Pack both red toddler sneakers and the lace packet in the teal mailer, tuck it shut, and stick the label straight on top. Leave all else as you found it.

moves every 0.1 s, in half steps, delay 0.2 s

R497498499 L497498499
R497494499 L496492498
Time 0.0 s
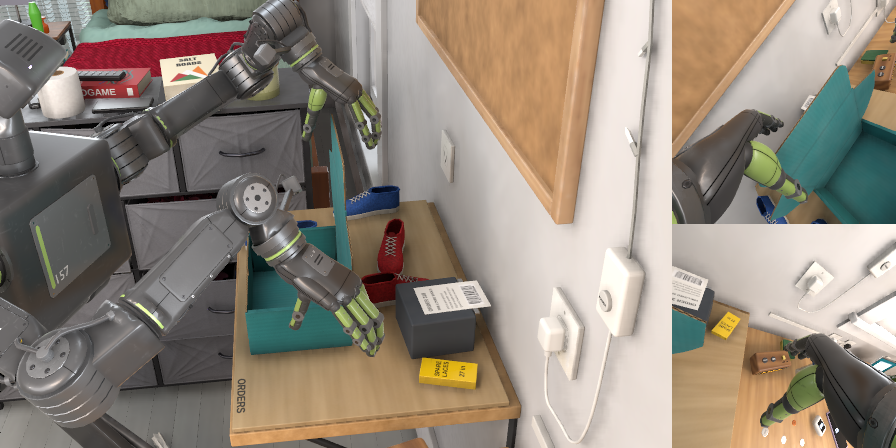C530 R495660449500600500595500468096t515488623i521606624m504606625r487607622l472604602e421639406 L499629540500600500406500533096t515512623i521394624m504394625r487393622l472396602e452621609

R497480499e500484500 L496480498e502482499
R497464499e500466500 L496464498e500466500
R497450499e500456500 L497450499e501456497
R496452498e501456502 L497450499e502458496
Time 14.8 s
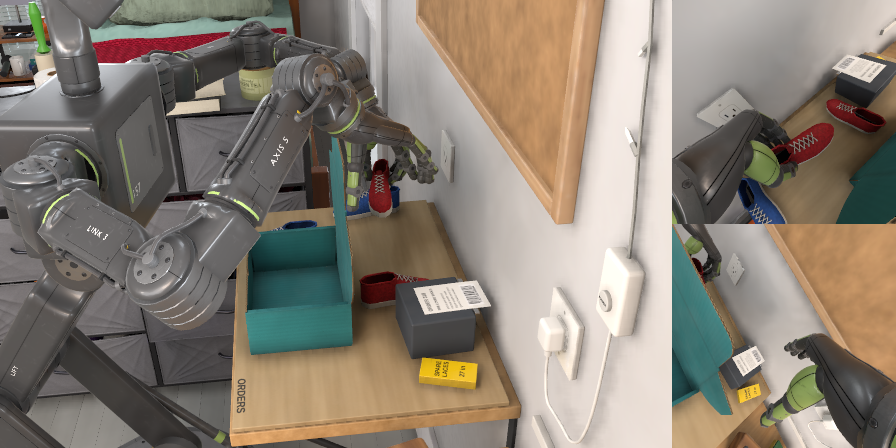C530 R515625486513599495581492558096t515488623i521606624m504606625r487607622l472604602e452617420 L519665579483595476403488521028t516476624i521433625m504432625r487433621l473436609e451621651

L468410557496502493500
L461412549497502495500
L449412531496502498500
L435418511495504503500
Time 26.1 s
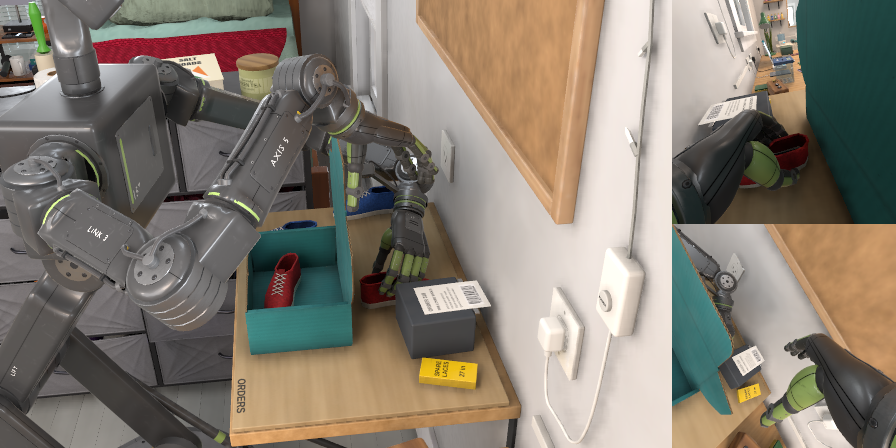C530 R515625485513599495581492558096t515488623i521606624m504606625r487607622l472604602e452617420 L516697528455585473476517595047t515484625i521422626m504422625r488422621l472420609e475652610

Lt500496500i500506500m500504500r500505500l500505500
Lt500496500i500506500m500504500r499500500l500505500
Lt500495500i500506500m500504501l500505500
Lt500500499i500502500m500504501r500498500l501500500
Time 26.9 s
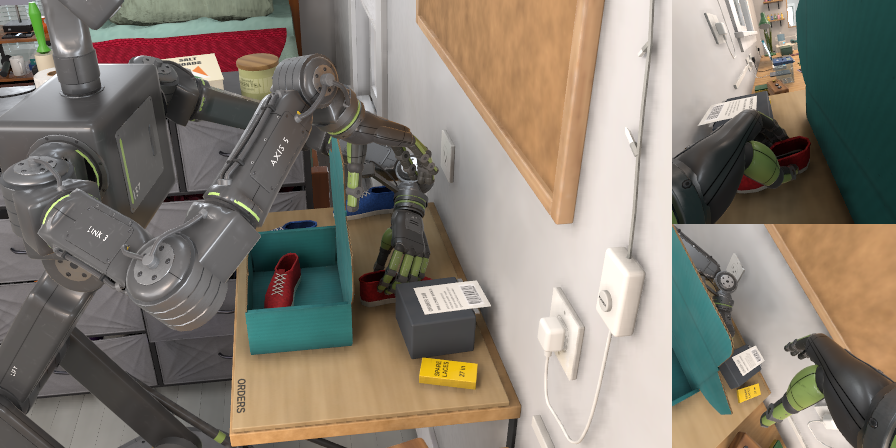C530 R515625485513599495581492558096t515488623i521606624m504606625r487607622l472604602e452617420 L516697528455585473476518595033t515480624i521432626m504432626r488426621l473428609e475652610

Lt501483497i500509498m500504499r500502500l500501500
hold
Li500510498r500502500
hold
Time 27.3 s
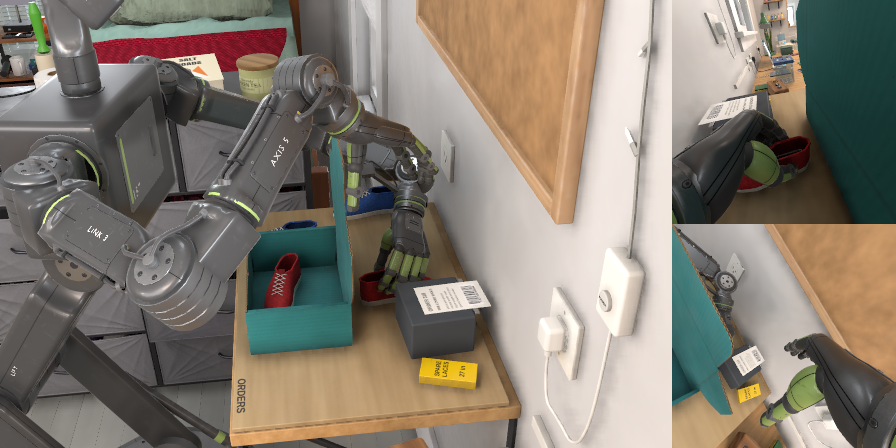C530 R515625485513599495581492558096t515488623i521606624m504606625r487607622l472604602e452617420 L516697528455585473476517595029t515476624i521433626m504432625r488428621l472429609e475652610

Li500510497
L497500499
Lt501487497r500501500l500501500
hold
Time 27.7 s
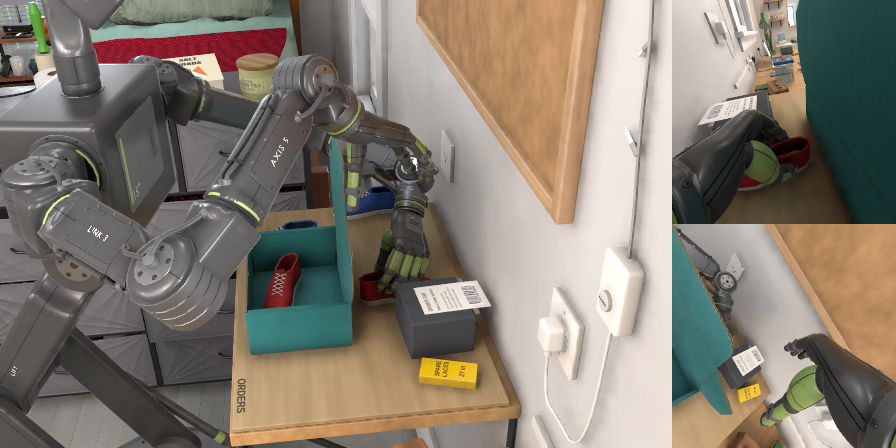C530 R515625485513599495581492558096t515488623i521606624m504606625r487607622l472604602e452617420 L516697528455585473476517595027t515476624i521434626m504433625r488429621l472429609e475652610

hold
R509524495499490498500t500511501i500489501m500488500r500488500l500491504 L498480501
R519550489499480498500 L498456501500498500500e507476512
R529576479498472497500t500512501i500489500m500488500r500489500 L499424503503492501500t502486497m500504499r500501500l500501500
R535590476497466495500t500505500i500496500m500495500l501496502 L499404503505488502500
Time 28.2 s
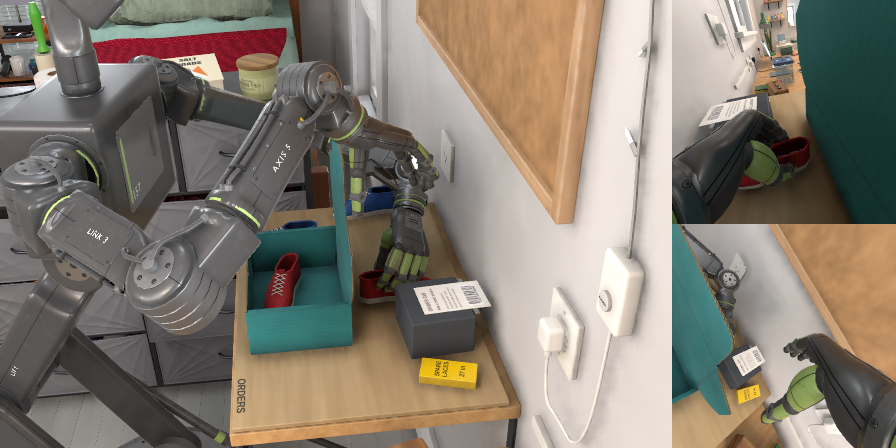C530 R517629485514599495578492562089t515494624i521598626m504599625r488599622l472599605e452619420 L516695528455585473476517595026t515475624i521435625m504433625r488430621l472430609e475652610

R537598477497464495500t500504500m500499500r500497500 L499392503506482503500
R541596475497464495500t500509501i500495501m500498500 L499388503508478507500
R543596474496462493500t500503500i500498500m500499500l500499501 L501388506510476506500e507436524
R543596474494462494500t500506500i500497500m500497500 L501388506510474506500e506430522
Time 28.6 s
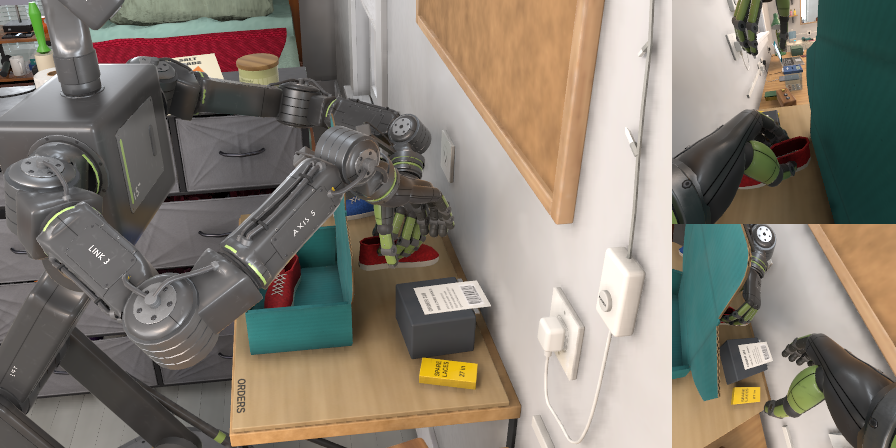C530 R525648480518598497560491579074t515503624i521592626m504592625r488592622l473594607e449630418 L516675528456585471465513593025t515474624i521435625m504434625r488431621l472431609e476643616

R543594474493464492500t500496499i500502499m500499500 L500390504511472507500e504430516
R541594475492466491500 L500390504511470507500e505430509
R535590476493470492500i500502500m500501500 L499390503511470507500e503428505
R528588480494476494500t500498500 L495392503511468507500
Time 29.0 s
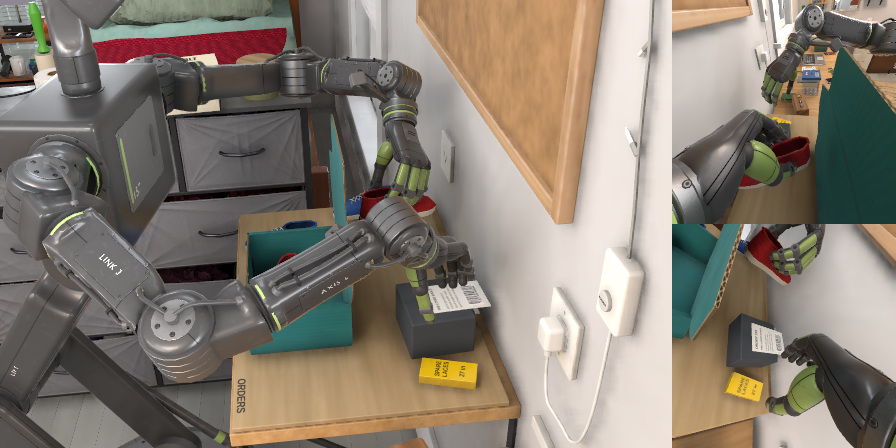C530 R534667475522598499539492592067t515507625i521589626m504590625r488592622l473592608e450639422 L517654529458585470449505586025t515474624i521435625m504434625r488431621l472431609e477628622

R516566488497484495500 L490390499511468507500
R507546496498492497500 L483390494510468506500
R502520499 L469396485509470504500
R497504499 L458402478506472503500
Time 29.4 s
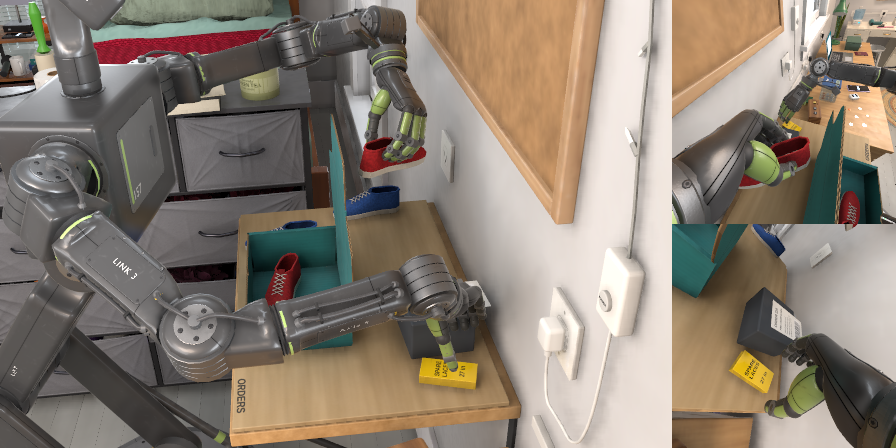C530 R541686471526597500522494597073t515503624i521591625m504591625r488592622l473592608e453645429 L517631529461586467430495571024t515474624i521435625m504434625r488431621l472431609e477613623

L443416468503474501500e490434487
L428430458499478498500
L416450453497484495500
L410470447494488494500
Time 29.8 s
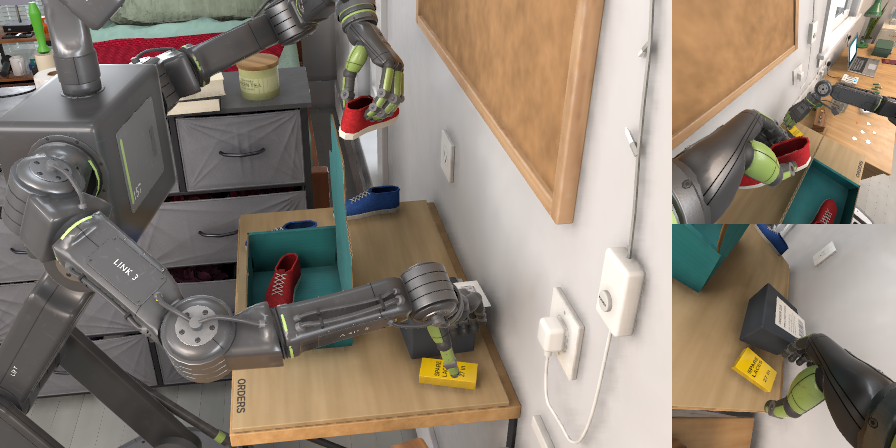C530 R541688471526596500521494598073t515503624i521591626m504591625r488592622l473592608e454646430 L507609523467587463416491553024t515474624i521435625m504434625r488431621l472431609e476598620

L407490445491490492500
L408508446490492490500
L413532455490490490500t503487497i499509498r500501500l500501500
L424556463491488489500e501480481
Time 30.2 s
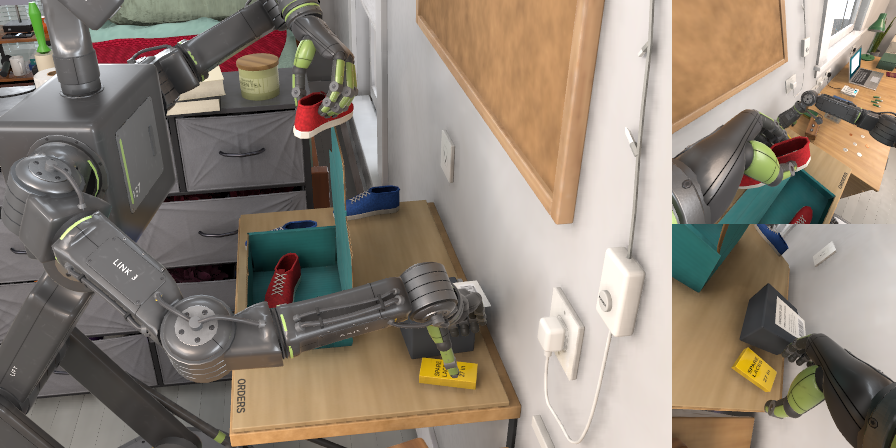C530 R541688471526596500521494598073t515503624i521591626m504591625r488592622l473592608e454646430 L488604511476586456411499545024t515474624i521435625m504434625r488431621l472431609e474589618

L446582478494484490500
L469596494495484491500
L492604509496484493500
L503604517497484495500
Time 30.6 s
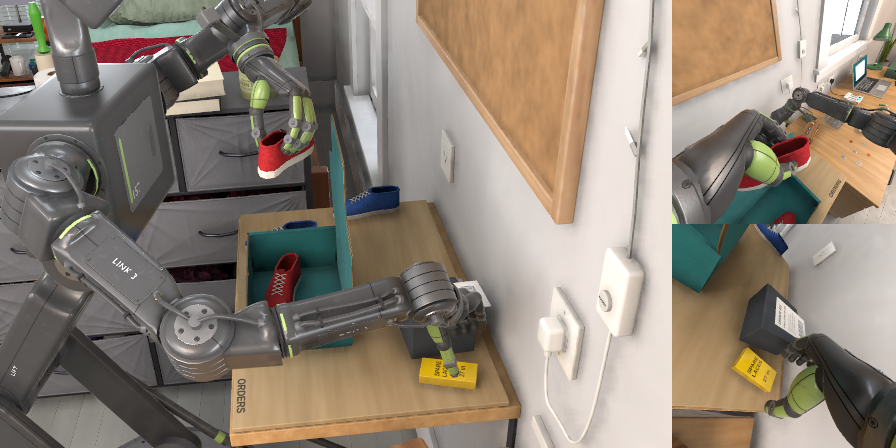C530 R541688471526596500521494598073t515503624i521591626m504591625r488592622l473592608e454646430 L475618504488586450407509536024t516474624i521435625m504434625r488432621l472431609e474585614

L510604522499486494500e521556497
L513602523501486493500e520562495
L515598522502486495500e519570494
L514598520500488496500e515576494
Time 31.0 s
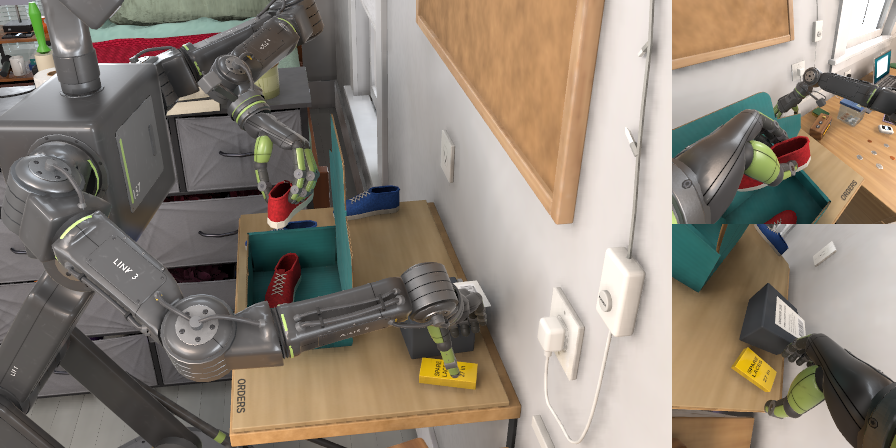C530 R541689471526596500521494598073t515503624i521591626m504591625r488592622l473592608e454646430 L476641507498585447404514526024t516474624i521435625m504434625r488432621l472431609e479596612

L513598518500488496500e513576499
L510590517500490496500e506572494
L506568510500494496500
L503544505
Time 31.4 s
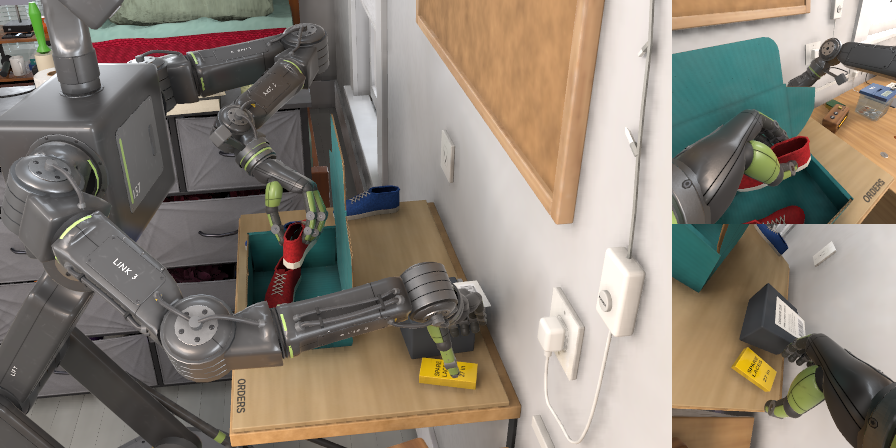C530 R541688471526596500521494598073t515503624i521591626m504591625r488592622l473592608e454646430 L480663511505585447403516517024t516474624i521435625m504434625r488432621l472431609e482612611

L502520503
L499504503500498500500
hold
Lt501487497r500501500l500501500
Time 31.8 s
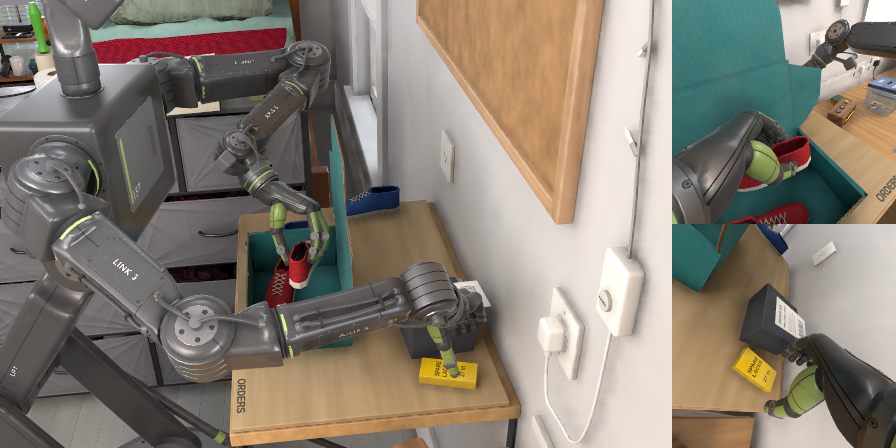C530 R541688471526596500521494598073t515503624i521591626m504591625r488592622l473592608e454646430 L481672513507585447403518516024t516474624i521435625m504434625r488432621l472431609e483621611

hold
hold
R498498504
R498498505
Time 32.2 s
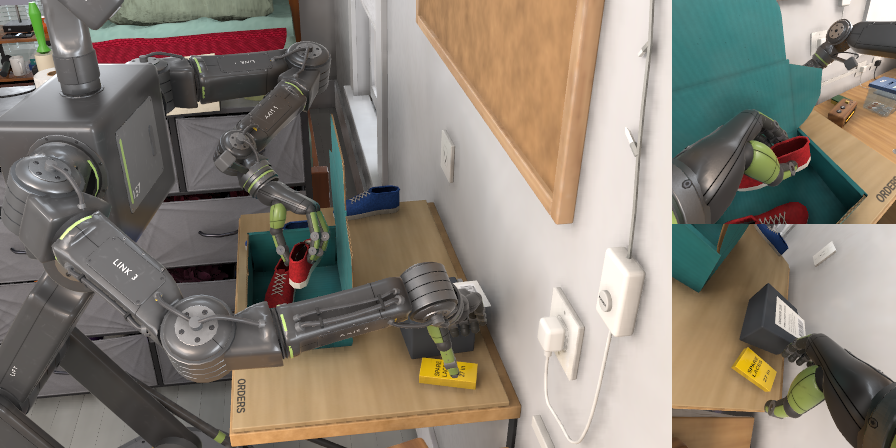C530 R541688471526596500521494598073t515503624i521591626m504591625r488592622l473592608e454646430 L481672512507585447403518515024t516474624i521435625m504434625r488433621l472432609e483621611

hold
hold
hold
R498508501 L498518501
R498522501 L498542501e498532497
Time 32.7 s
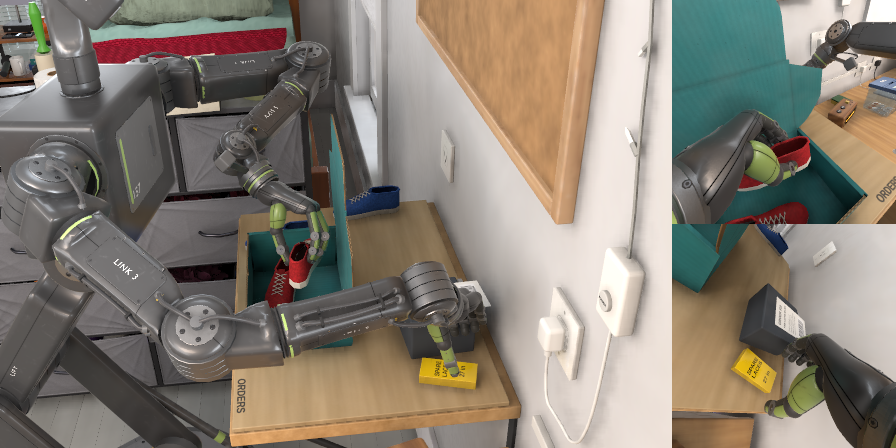C530 R541689471526596500521494598073t515503624i521591626m504591625r488592622l473592608e454646430 L481672512507585447403518515024t516474624i521435625m504434625r488433621l472432609e483621611

R498536501 L499562498e499542494
R498542501 L500574500e495548491
R498544501 L500576500
R498536501 L498568501
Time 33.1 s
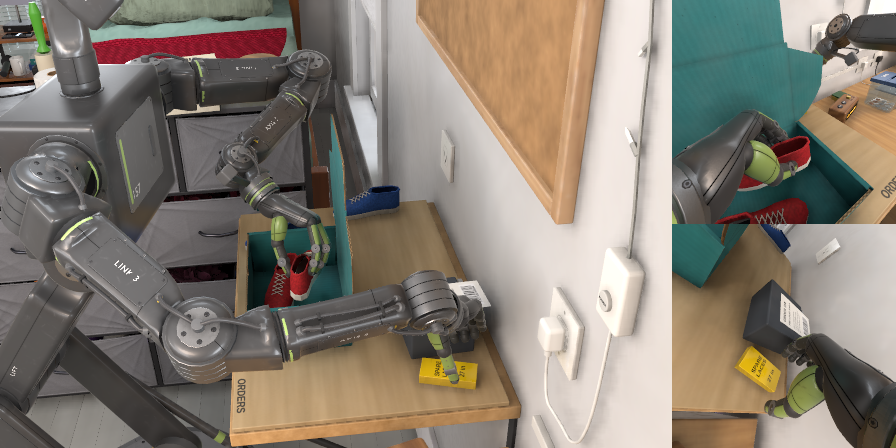C530 R541693471526596500521494598073t515503624i521591626m504591625r488592622l473592608e454648431 L481680512507585447403518515024t516474624i521435625m504434625r488433621l472432609e483627610

R497528502 L497550499
R497516502 L497530499e497518495
R498506501 L498514501t500487497r500501500l500501500
R498500501
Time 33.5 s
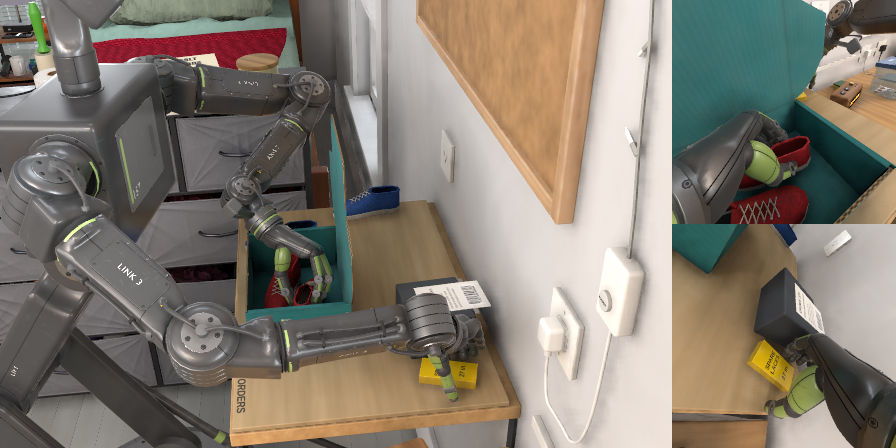C530 R541702471526596500521494598073t515503624i521591626m504591625r488592622l473592608e453651433 L481694512507585447403518515024t516474624i521435625m504434625r488433621l472432609e481637609

hold
hold
Rt500506500i500496500m500495500r500495500l500495501 Lt500490498i500507498m500502500r500501500
R498498501l500495501 Lt500497499i500502499m500501500
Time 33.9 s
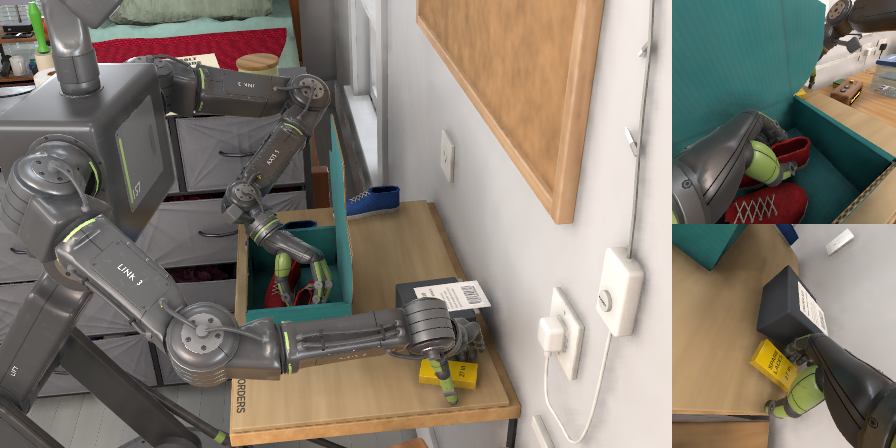C530 R541703471526596500521494598073t515503624i521591626m504591625r488592622l473592608e453652433 L481696512507585447403518515024t515474624i521436625m504435625r488433621l472432609e481638609

Rt500505500i500496500m500495500r500495500l500496500 Lt500501500i500499500m500499500r500499500l500499500
Rt500505500i500496500m500495500r500495500l499501499 Lt500503500i500497500m500496500r500496500l500496500
Rt500505500i500495500m500495500r500495500l499503498 L498498501t500504500i500495500m500494500r500494500l500495500
Rt500505500i500496500m500495500r500495500l499503498 Lt500514500i500483500m500486500r500486500l500485500
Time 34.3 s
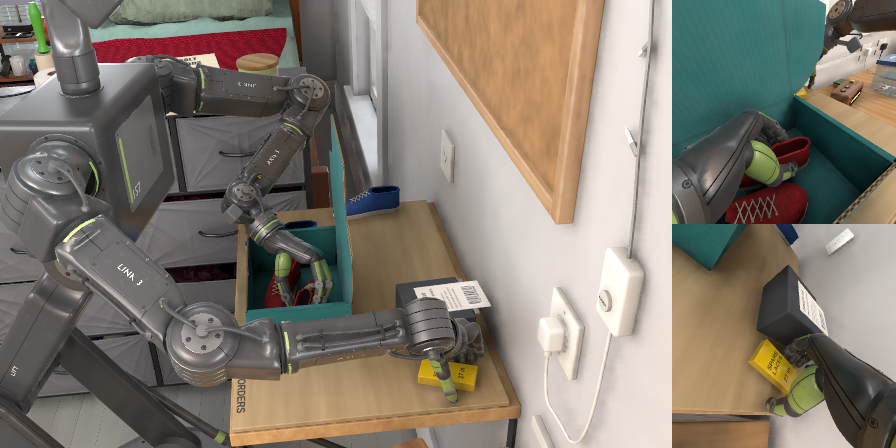C530 R541703471526596500521494598064t515507624i521587625m504586625r488587622l474583611e453652433 L481696512507585447403518515026t515476624i521435625m504434625r488434621l473432609e481638609

Rt500505500i500495500m500495500r500495500l499503498 Li500485500
Rt500505500i500495500m500495500r500495500l499504498 Lt500507500i500491500
Rt500504500i500495500m500495500r500495500l499508498
Rt500504500i500495500m500495500r500495500 Lt500499500
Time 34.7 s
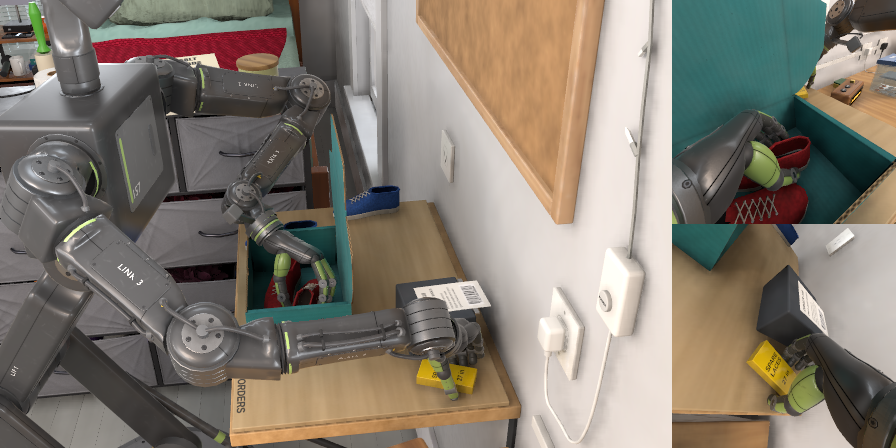C530 R541703471526596500521494598054t515512624i521582626m504581625r488581622l474582611e453652433 L481696512507585447403518515046t515485625i521423626m504424625r488423622l473421610e481638609

Rt500504500i500495500m500495500r500495500
Rt500504500i500495500m500495500r500495500
Rt501500500i500499500m500499500r500495500
Rt501506499i500497499m500499499r500496500
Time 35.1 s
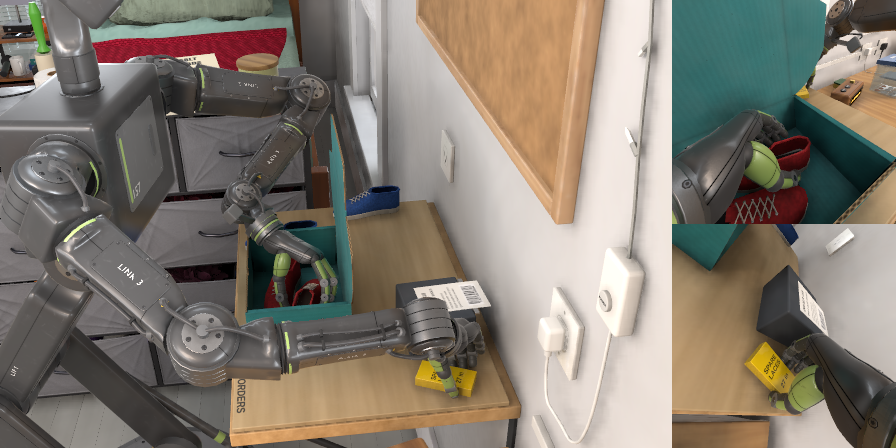C530 R541703471526596500521494598043t515516624i521576626m504574626r488574622l473590609e453652433 L481696512507585447403518515055t515488625i521418626m504419625r488418621l473416609e481638609

Rt501512499i500495499m500498499
Rt501515498i500493499m500496499
hold
Rt501514498i500491499m500494499r500498500
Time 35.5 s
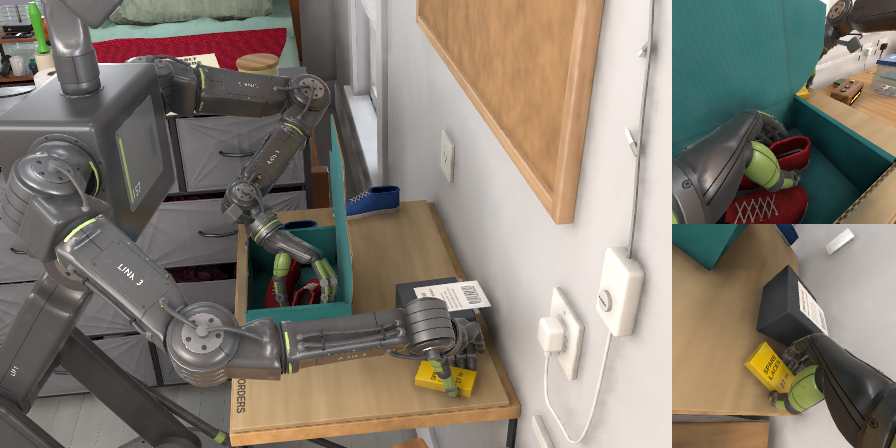C530 R541703471526596500521494598042t515517624i521575625m504573625r488569622l472590609e453652433 L481696512507585447403518515054t515488625i521418626m504419625r488418621l473416609e481638609

L498492501
L497470502
L497446502503498501500e510464497
L491420500505496502500e515444487
R498500501 L485402494509496504500e519426478
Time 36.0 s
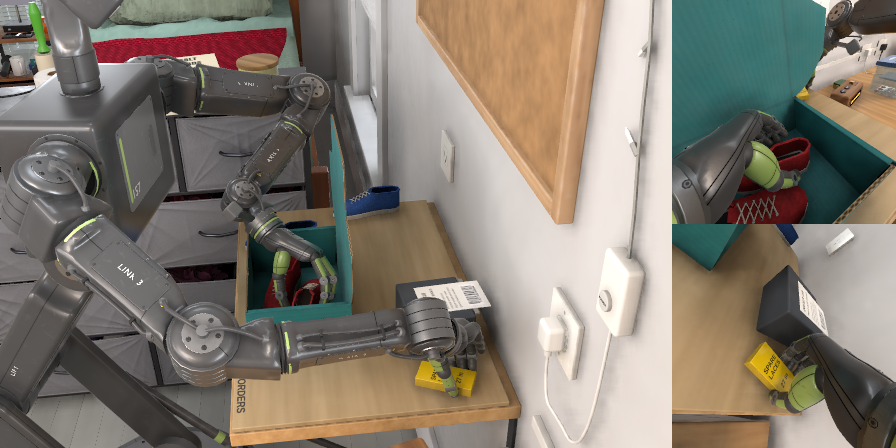C530 R541703471526596500521494598040t515518624i521574626m504572626r488567622l472590609e453652433 L481694512507585447403518515054t515488625i521418626m504419625r488418621l473416609e481637609

L479396496513494507500e517418465
Re502500503 L474396494518492508500e516410454
L469396494522490511500e510404444
L465398495526490513500e502402443
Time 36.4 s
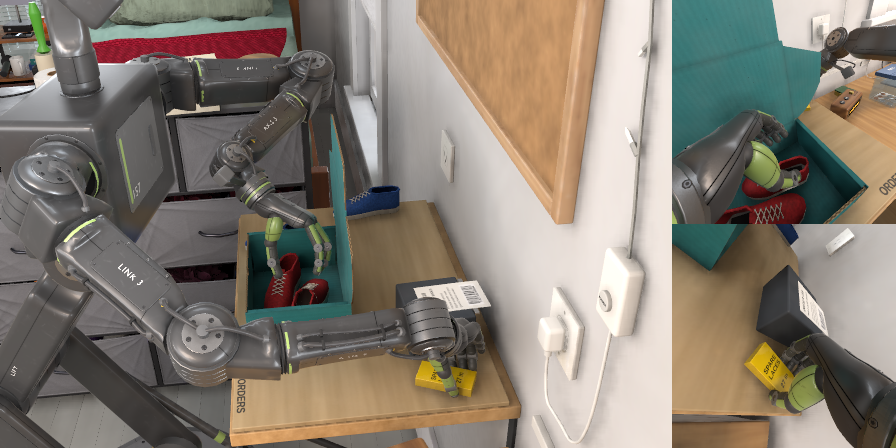C530 R541703471526596500521494598040t515518625i521574626m504572626r488567622l472590609e453652433 L478675512507588453402514512054t515488625i521418626m504419625r488418621l473416609e485622604

L468400504526488513500
L474398519522488511500
L488406539517492509500
L499412556510494506500e468432557
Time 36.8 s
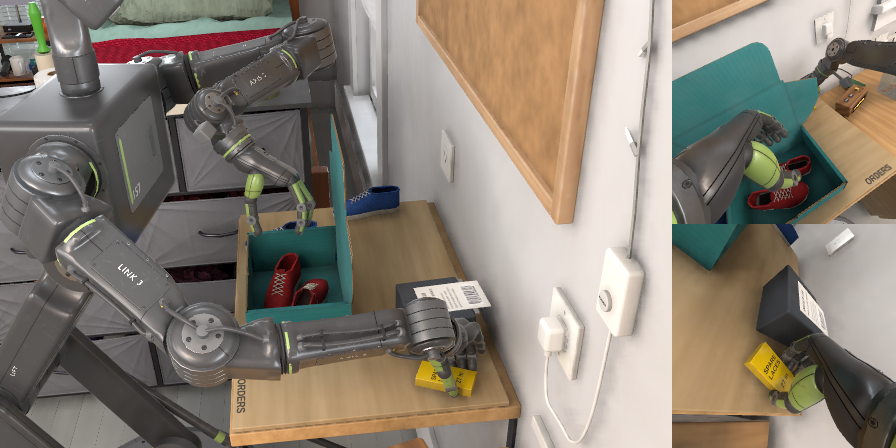C530 R541703471526596500521494598040t515518624i521574626m504572626r488567622l472590609e453652433 L472653512502595469400504506054t515488625i521418626m504419625r488418621l473416609e485602593

L512420569505494504500e458438588
L517426575499496503500e457468603
L523436581496498500500
R498500501 L528444585495500498500
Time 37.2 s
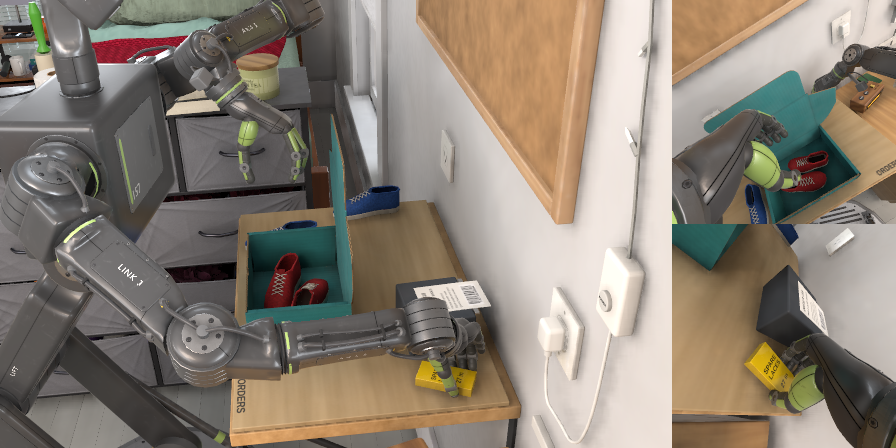C530 R541703471526596500521494598040t515518625i521574626m504572626r488567622l472590609e453652434 L471634523500597478400500500054t515488625i521418626m504419625r488418621l473416609e478587603

L530450586494500497500
L532456590492498498500
L536466592492498498500
L542476591494498497500
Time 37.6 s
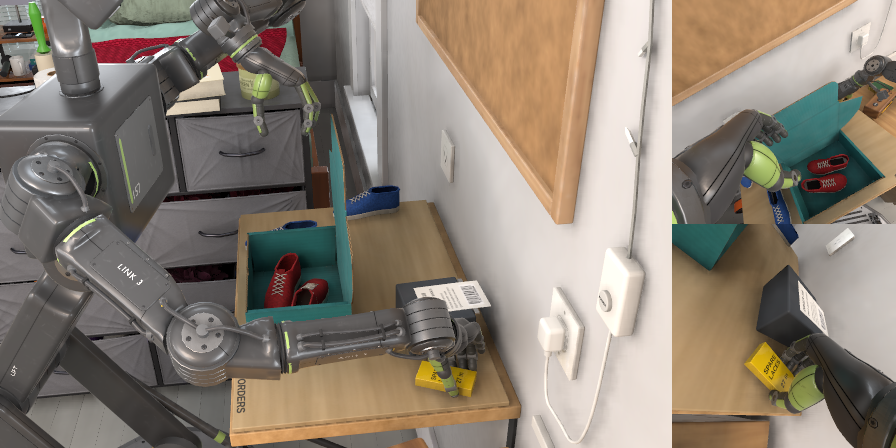C530 R541703471526596500521494598040t515518625i521574626m504572626r488567622l472590609e453652433 L476623538500597474400500500054t515488625i521418626m504419625r488418621l473416609e468590627

L547490591496498498500
Rt500515497 L549506587497496499500
L551522582498494501500
L552538576500494500500
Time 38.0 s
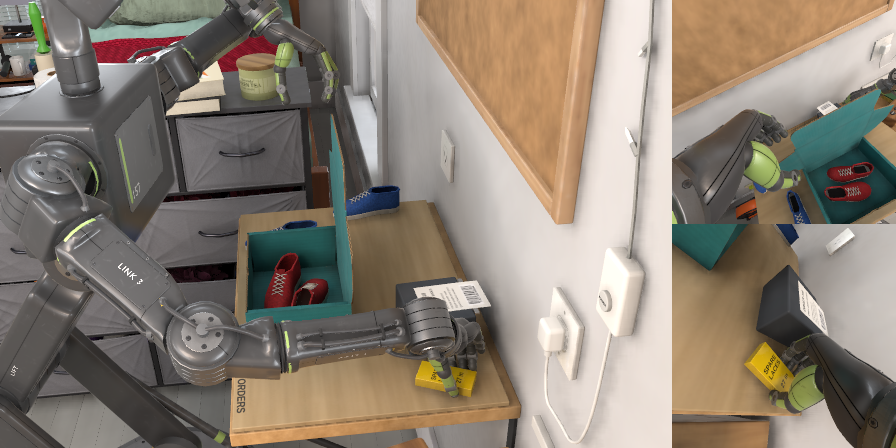C530 R541703471526596500521494598040t515518625i521574626m504572626r488567622l472590609e453652434 L487616560502595468400502498054t515488625i521418626m504419625r488418621l473416609e454601646

L548548565503494501500
L545552555503494501500
L532542537503496501500
L519528521503496501500
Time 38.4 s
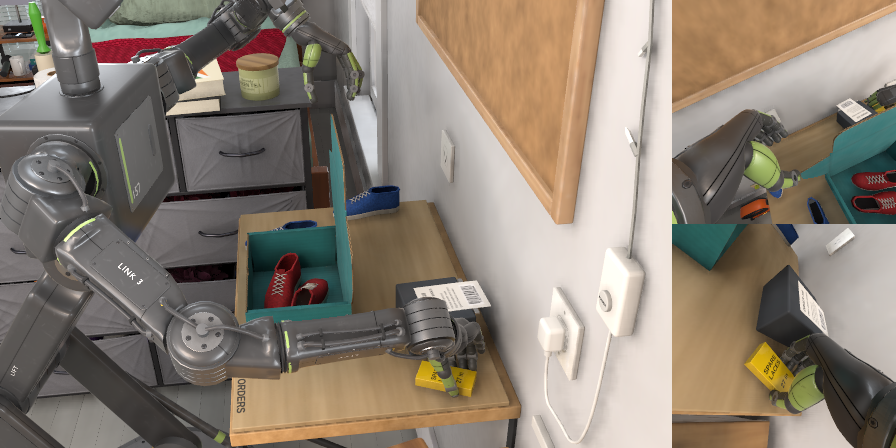C530 R541703471526596500521494598040t515518624i521574626m504572626r488567622l472590609e453652434 L498624577502595468400501494054t515488625i521418626m504419625r488418621l473416609e442610655

L507514508
hold
hold
hold
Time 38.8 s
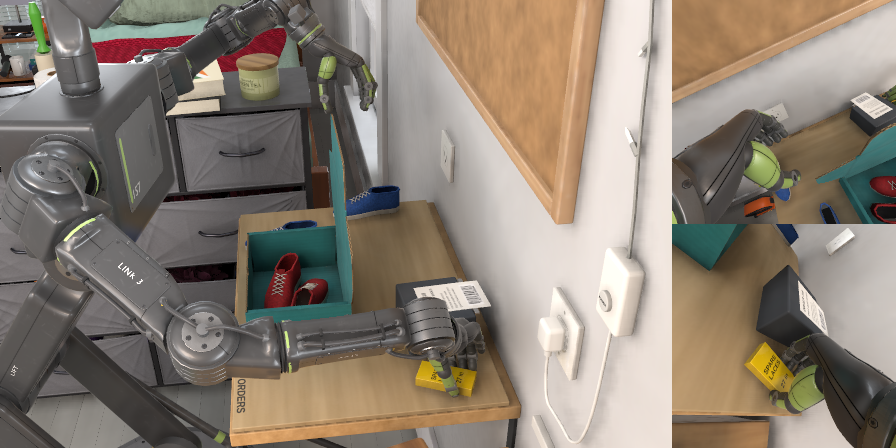C530 R541703471526596500521494598040t515518624i521574626m504572626r488567622l472590609e453652433 L504631583502595470400500491054t515488625i521418626m504419625r488418621l473416609e439613657

hold
hold
L498496497
hold
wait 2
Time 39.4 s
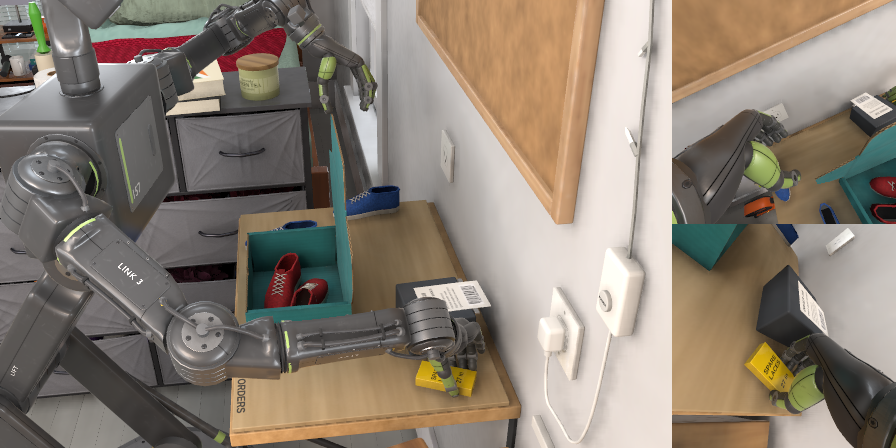C530 R541703471527596500521494598040t515518624i521574626m504572626r488567622l472590609e453652434 L503631583503595470400500491054t515488625i521418626m504419625r488418621l473416609e439613657

R493480499
R486456496
R465432487502500499500e472478451
R438424480503502498500
R417432476503502498500
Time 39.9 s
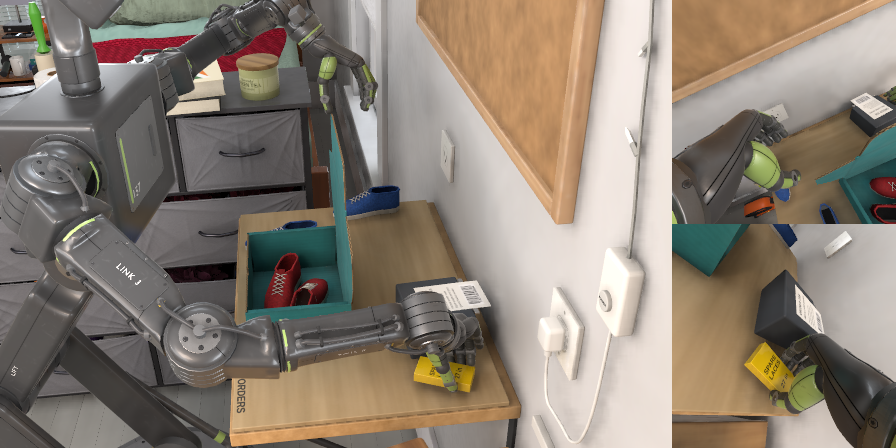C530 R541701471526596500521494598039t514518624i521574626m504572626r488567622l472590609e452651431 L504631583502595470400500491054t515488625i521418626m504419625r488418621l473416609e439613657

R404442472503502498500
R398456470504504500500t502515497i499491498
R395462470506504499500
R395468477
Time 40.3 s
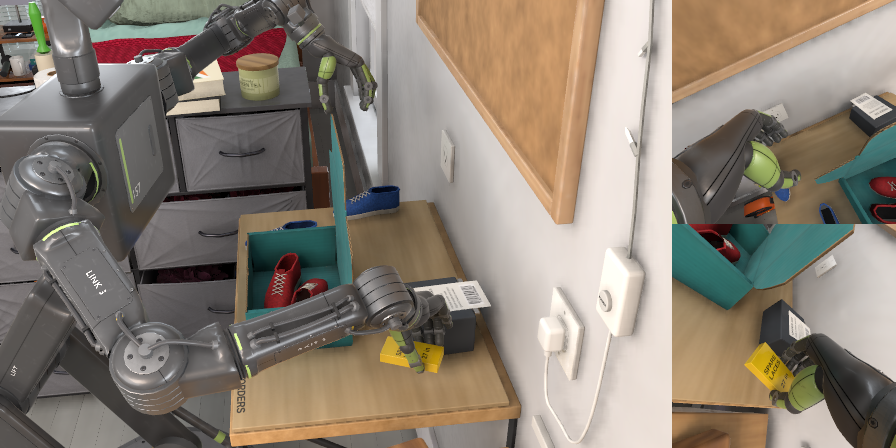C530 R525685466528596501522492597039t514518624i521574626m504572626r488567622l472590609e439647415 L503631583503595470400500491054t515488625i521418626m504419625r488418621l473416609e439613657

R389468487504502500500e404460448
R392470513e418458461
R402472537503500501500e437462474
R421476568
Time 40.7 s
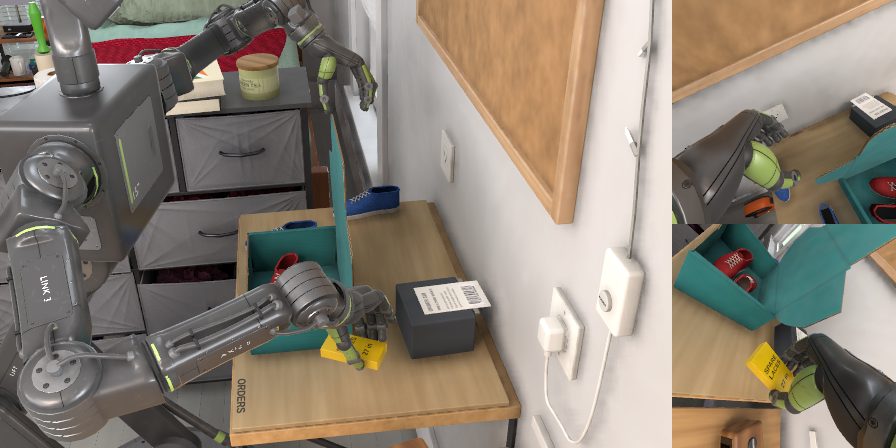C530 R502678461529596504525489596039t515518624i521574625m504572626r488567622l472590609e418641403 L503631583503595470400500491054t515488625i521418626m504419625r488418621l473416609e439613657

R440480589499498503500
R460486603498496501500
R476490608498496501500
R485492612499496503500
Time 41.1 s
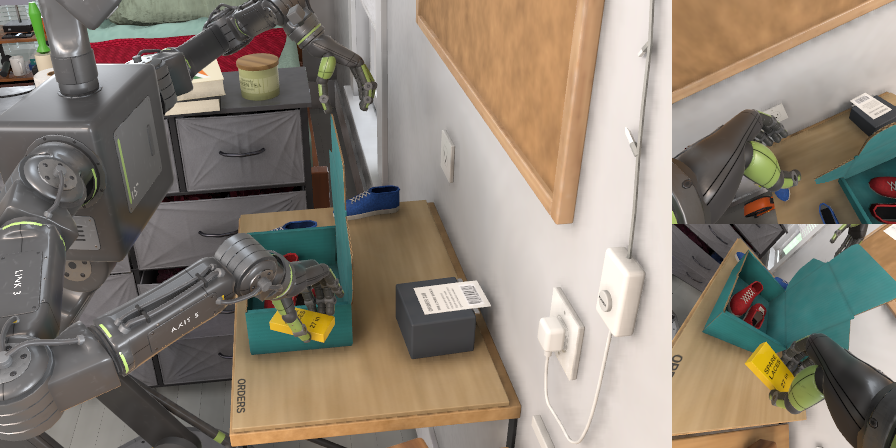C530 R484673474529596504524489596039t515518624i521574625m504572626r488567622l472590609e411637399 L503631583503595470400500491054t515488625i521418626m504419625r488418621l473416609e439613657

R491492613497496502500
R492496612497496502500
R494500611498496501500
R493506605498496501500
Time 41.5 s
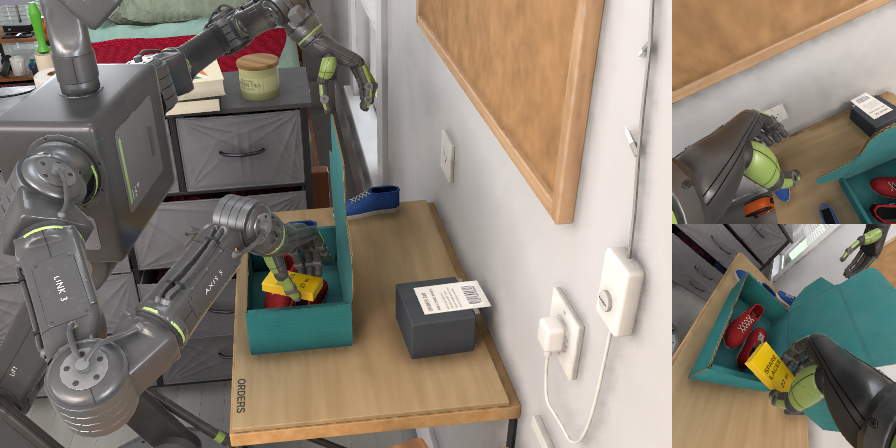C530 R481671498528596503521491597039t515518624i521574625m504572626r488567622l472590609e429646409 L504631583503595470400500491054t515488625i521418626m504419625r488418621l473416609e439613657

R491512597497496499500
R494518570
R495522540500498500500
R496514514
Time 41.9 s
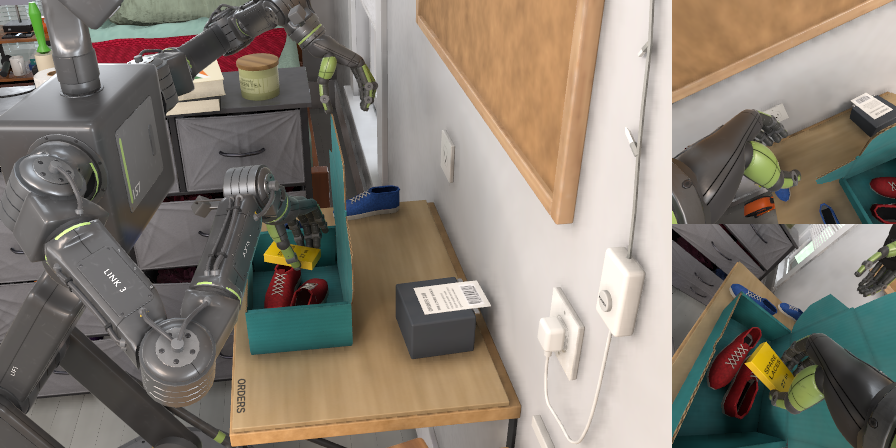C530 R479673521527596501519494598039t515518624i521574625m504572626r488567622l472590609e448653427 L504631583503595470400500491054t515488625i521418626m504419625r488418621l473416609e439613657

R497504502
hold
hold
hold
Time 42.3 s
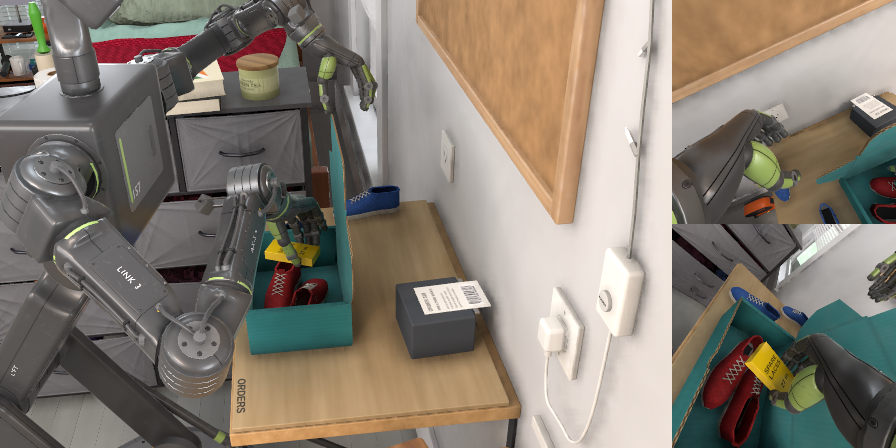C530 R479676527527596501518494598039t515518624i521574625m504572626r488567622l472590609e450655432 L503631583503595470400500491054t515488625i521418626m504419625r488418621l473416609e439613657

hold
R498498497t500514497
R499498494
hold
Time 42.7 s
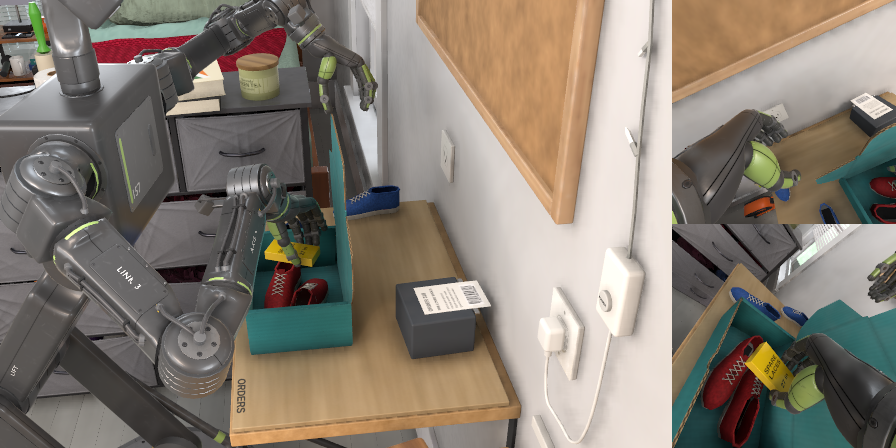C530 R479676527527596501518494598039t515518624i521574625m504572626r488567622l472590609e450655432 L504631583503595470400500491054t515488625i521418626m504419625r488418621l473416609e439613657

hold
hold
R499516498
R499536498
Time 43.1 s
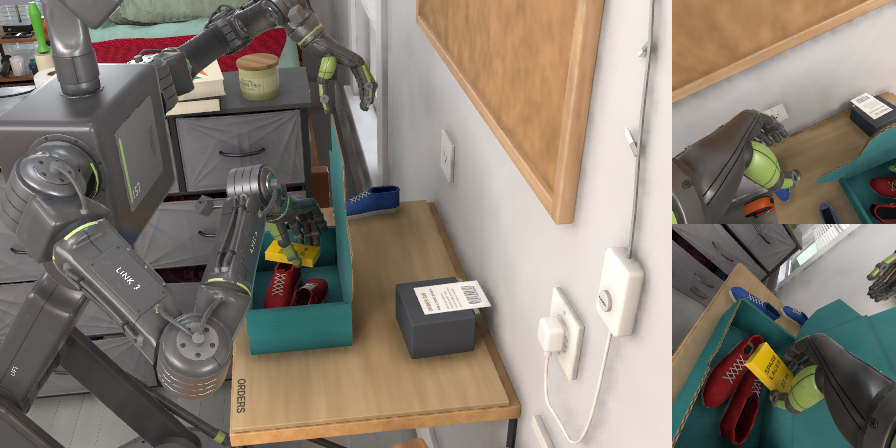C530 R479676526527596501518494598039t514518624i521574625m504572626r488567622l472590609e450655431 L503631583503595470400500491054t515488625i521418626m504419625r488418621l473416609e439613657

R499548498
R499552498
R499544498
R499528498
